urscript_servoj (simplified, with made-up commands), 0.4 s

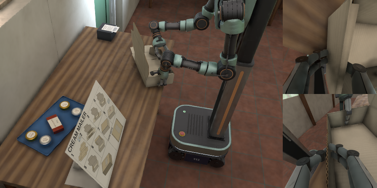R joints 11 -6 69 48 -108 -15, 368 -12 839, -43 75 -50, 89 43 -12, 0, tips 0 -8 144, 12 4 146, -12 7 146. L joints -15 3 112 17 -89 118, 361 195 809, 12 -24 -96, 43 -86 27, 7, tips 0 13 144, 12 -11 145, -12 -11 145. Torso joints 797. Base. Camera 292 1480 1944, 10 -71 -70, -98 -19 5
right: servoj([0.1993, -0.1055, 1.1965, 0.8381, -1.8835, -0.2664])
right: rq_move(255)
right: set_thumb([0.000, -0.008, 0.144])
right: set_index([0.012, 0.004, 0.146])
right: set_middle([-0.012, 0.007, 0.146])
left: servoj([-0.2660, 0.0581, 1.9497, 0.2964, -1.5511, 2.0649])
left: rq_move(240)
left: set_thumb([0.000, 0.013, 0.144])
left: set_index([0.012, -0.011, 0.145])
left: set_middle([-0.012, -0.011, 0.145])
set_torso([0.797])
set_base([0.000, 0.000, 0.0000])

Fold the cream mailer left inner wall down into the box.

right: servoj([0.1975, -0.1050, 1.1889, 0.8337, -1.8777, -0.2728])
right: set_thumb([0.000, 0.016, 0.130])
right: set_index([0.012, -0.013, 0.138])
right: set_middle([-0.012, -0.011, 0.138])
left: servoj([-0.2368, 0.0222, 2.0861, 0.2103, -1.7436, 2.0852])
left: rq_move(185)
left: set_thumb([0.000, 0.032, 0.145])
left: set_index([0.012, -0.027, 0.146])
left: set_middle([-0.012, -0.028, 0.146])
set_base([0.000, 0.000, -0.0002])
